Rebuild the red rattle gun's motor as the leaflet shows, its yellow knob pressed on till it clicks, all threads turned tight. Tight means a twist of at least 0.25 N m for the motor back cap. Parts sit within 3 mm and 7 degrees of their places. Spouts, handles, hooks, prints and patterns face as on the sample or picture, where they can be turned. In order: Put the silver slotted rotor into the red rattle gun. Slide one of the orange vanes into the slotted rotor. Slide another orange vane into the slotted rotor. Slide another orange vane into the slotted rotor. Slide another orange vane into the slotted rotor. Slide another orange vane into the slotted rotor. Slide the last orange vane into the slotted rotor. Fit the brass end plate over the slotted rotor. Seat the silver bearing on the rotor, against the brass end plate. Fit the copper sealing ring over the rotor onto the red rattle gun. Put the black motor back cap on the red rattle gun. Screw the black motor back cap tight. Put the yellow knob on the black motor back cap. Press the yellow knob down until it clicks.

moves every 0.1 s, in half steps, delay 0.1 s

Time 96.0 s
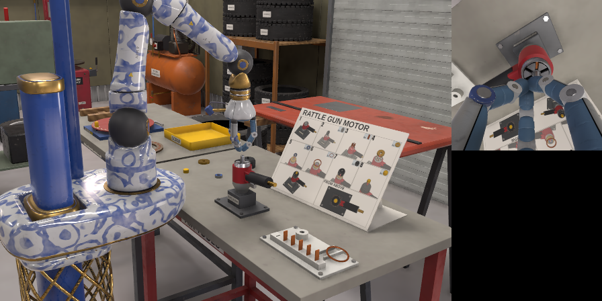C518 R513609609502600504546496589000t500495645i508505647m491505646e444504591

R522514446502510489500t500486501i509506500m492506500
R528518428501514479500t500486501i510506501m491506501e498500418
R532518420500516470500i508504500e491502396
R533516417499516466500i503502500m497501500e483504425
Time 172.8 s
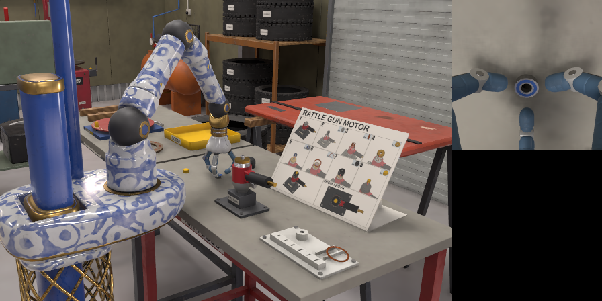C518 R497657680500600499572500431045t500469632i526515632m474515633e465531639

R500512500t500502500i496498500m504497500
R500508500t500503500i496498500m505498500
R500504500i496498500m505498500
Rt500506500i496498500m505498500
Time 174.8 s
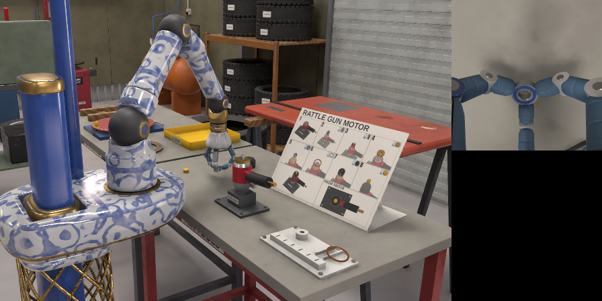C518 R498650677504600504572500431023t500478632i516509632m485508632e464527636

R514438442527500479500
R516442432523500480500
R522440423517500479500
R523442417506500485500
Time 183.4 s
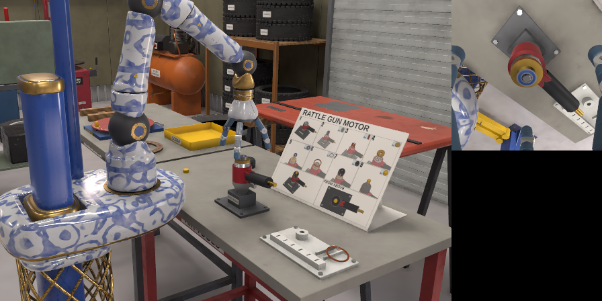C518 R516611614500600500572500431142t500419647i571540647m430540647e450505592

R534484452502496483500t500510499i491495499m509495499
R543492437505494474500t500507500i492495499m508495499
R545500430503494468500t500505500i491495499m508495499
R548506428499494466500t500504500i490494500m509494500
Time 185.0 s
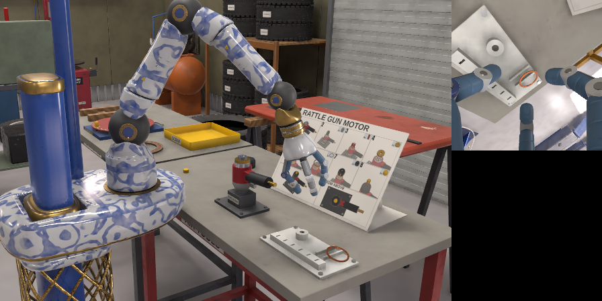C518 R560621553535593491579466450053t500460646i527516645m473516645e478515585

R559550422494494509500
R557554426498494517500m498501500
R552562436500494520500
R542568446502494519500
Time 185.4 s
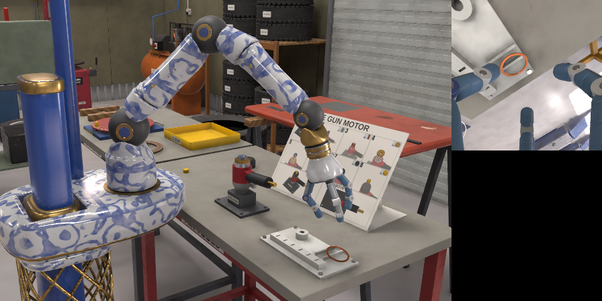C518 R572631536528595489584470455069t500457647i537521647m464521647e494528577

R526562465501496512500
R514552482501496504500
R505530496
R500512500
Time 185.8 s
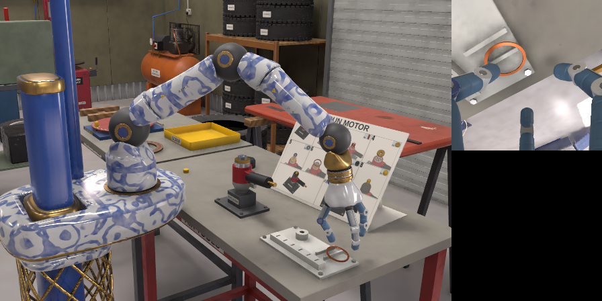C518 R578642528519598491588479458070t500457647i537522647m463522647e505542570

hold
hold
hold
hold
R500510500
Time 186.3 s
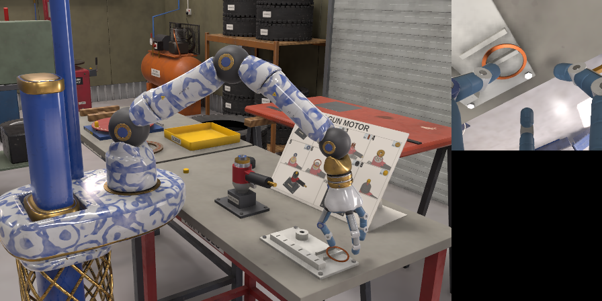C518 R578645528519598491588479459070t500457647i537522647m463522647e506543570

R500520500
R500522500
R500516500
R500508500
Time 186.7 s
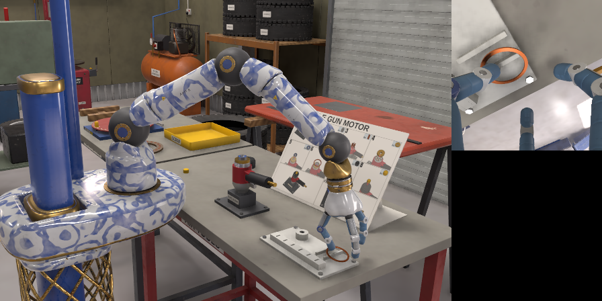C518 R578648528519598491588479459070t500457647i537522647m463522647e506545569

hold
R500500500
hold
R498500501
R492502503
R486504505
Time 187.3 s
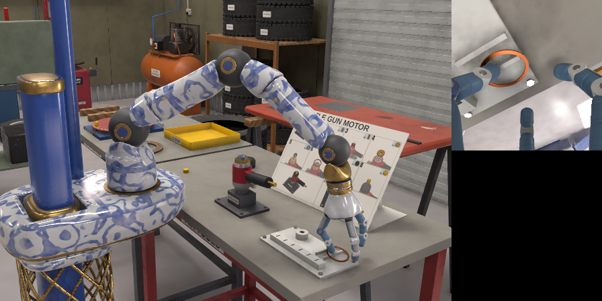C518 R578649528519598491588479459070t500457647i537522647m463522647e507545569

R485504507
R489502508
R491498512
R491496512
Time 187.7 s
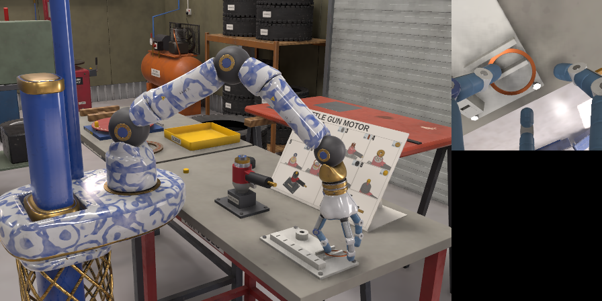C518 R576650529520598491588478459069t500459646i537522647m463522647e506543570

R494498512t500496501
R496498511t500498500
R496492511
R498486507501502502500t500496500
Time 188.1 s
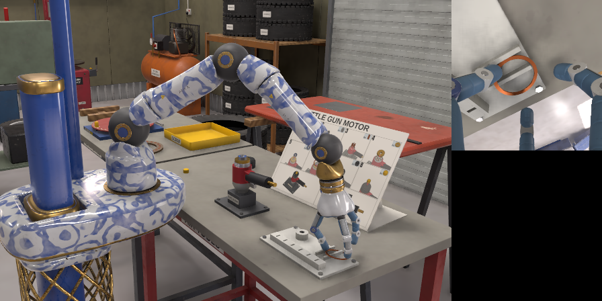C518 R574650531519598491588479459068t500460646i537522647m463522647e505542571

R496484501504508505500t500499500
R492488499507516510500
R487494500511524514500t500501500
R484500499512530519500
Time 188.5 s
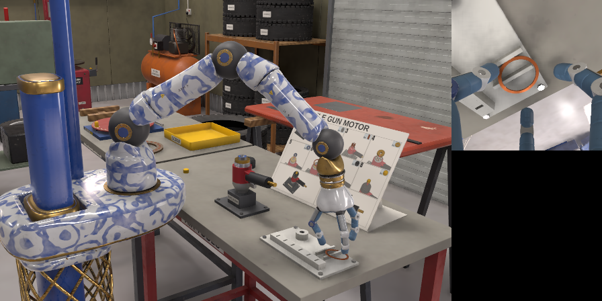C518 R573647532516598493587483453070t500456647i537522647m463522647e505541572

R484508499512532519500
R484514499511528517500
R490510500506516511500
R496504501
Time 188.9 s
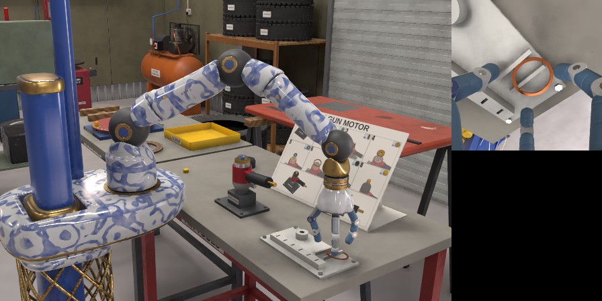C518 R569648533502600499576498435070t500457647i537522647m463522647e508546572

hold
hold
R506500498497482502500
R512500499495462506500
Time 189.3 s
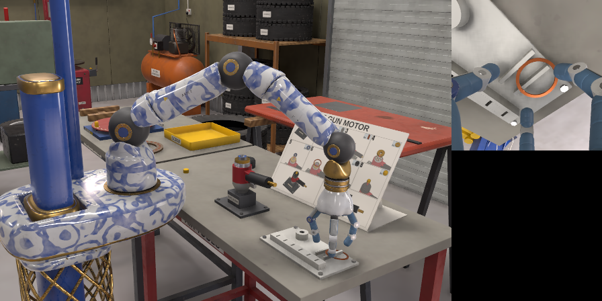C518 R569649533500600500574500433070t500457647i537522647m463522647e508547571

R513502500493448510500
R512504499494444512500
R513506498494444512500
R513506498496448511500
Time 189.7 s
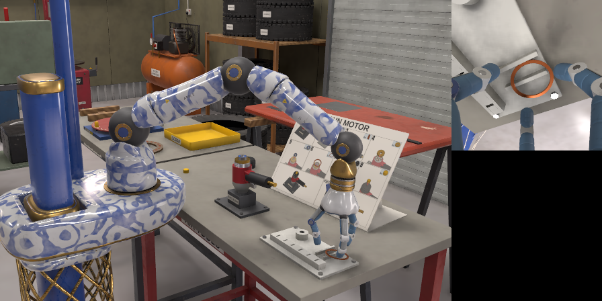C518 R571649532495600495590502456070t500457647i537522647m463522647e510551571

R512508499497456510500
R507506500499466508500
R504504499499480506500
hold
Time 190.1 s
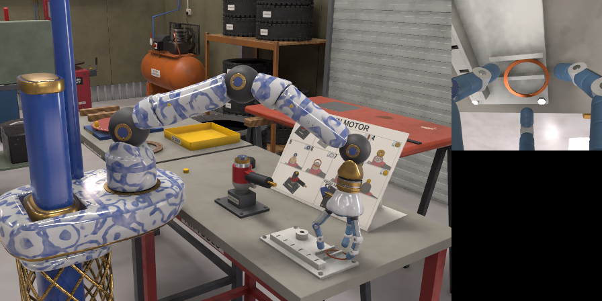C518 R573651532489599490599510492070t500457647i537522647m463522647e512556570

hold
hold
R500504500
R502510499
R502512499
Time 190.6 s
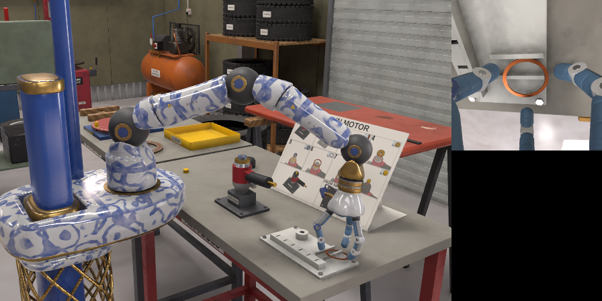C518 R573651532489599489599511495070t500457647i537522647m463522647e513557570

R500512500
R498510501
R500508500
hold
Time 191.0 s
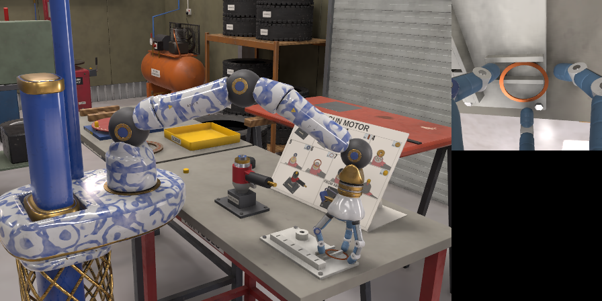C518 R574654532489599489599511495070t500457647i537522647m463522647e513558570

hold
hold
Rt500505500i496497500m504498500
hold
Rt500505500i495497500m504497500
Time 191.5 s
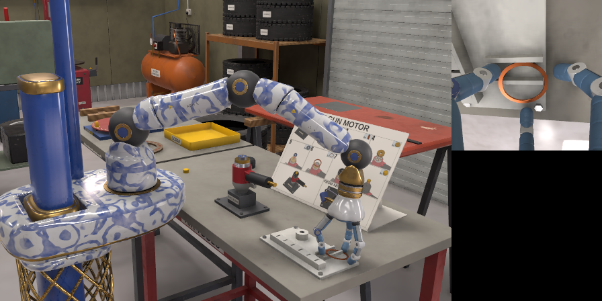C518 R574654532489599489599511495066t500459647i536520647m464521647e513559570

Rt500505500i495497500m505497500
Rt500505500i495498500
Rm505498500
Rt500502499i497498499m503499499
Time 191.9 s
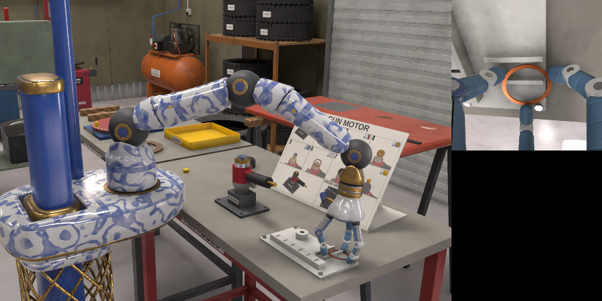C518 R574654532489599489599511495056t500465647i531518647m468518647e513559570

hold
Ri497497498m501500499
Ri498497499m501500500
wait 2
R500496500
R500490500502500496500
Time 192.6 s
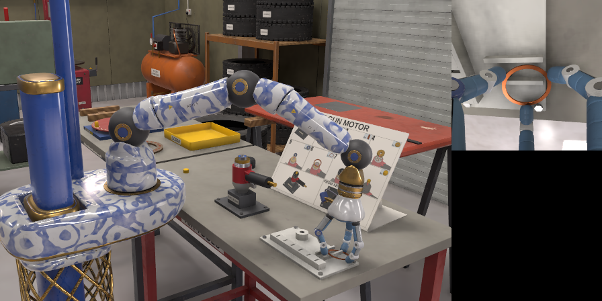C518 R574654532489599489599511495055t500465646i531518646m469518646e513559570

R498486501506500491500
R494482502509500488500t500502500i498499500m502499500
R486484505511500484500i498500500
R482486509512500483500t500500501i500501501
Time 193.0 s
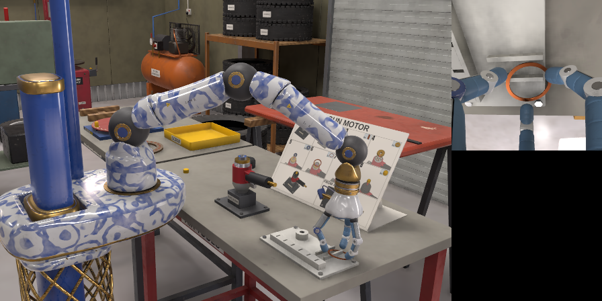C518 R573651532495600493600504495051t500466646i529516646m470517646e511554569

R482490506510500487500t500501500i498499500m503498500
Rt500500501i501501500m501500500
R498500501502500499500
Rm499500500
